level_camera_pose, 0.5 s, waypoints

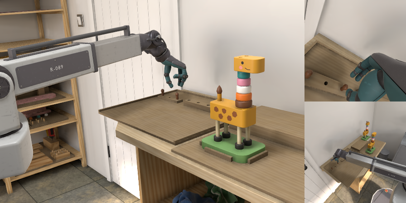R 79 357 1499, 0 100 0, 92 0 40, 27, tips 15 26 122, 24 68 123, 6 69 123, -8 32 78, -18 32 70. Base. Camera 447, -2 27 96, 100 6 0
R520589625500600500592500540027t500500500i500500500m500500500r500500500l500500500 B500500500

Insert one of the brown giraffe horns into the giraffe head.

R520590625500600500592500540027r500499499
